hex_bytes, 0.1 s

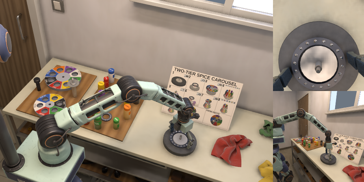R 327 1261 972, 8 100 6, 61 0 -79, 129. Base. Camera 1302, 4 68 73, 100 -6 0

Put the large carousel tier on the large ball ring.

8018007F4800800800088800800800
